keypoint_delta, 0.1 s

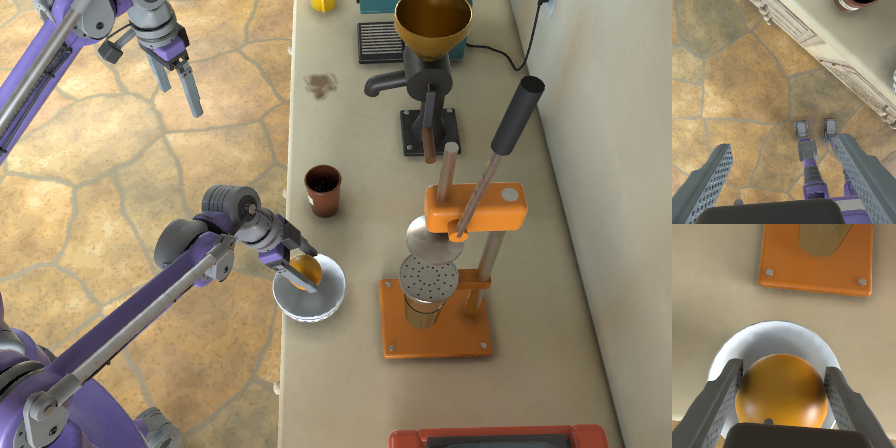R -88 1001 546, 45 89 1, 2 0 -100, 62. L -304 778 771, 0 100 0, 72 0 -70, 80. Camera 1148, -3 84 54, 100 4 0

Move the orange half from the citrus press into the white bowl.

R488510507483507494483507503 L500500500500500500500500500
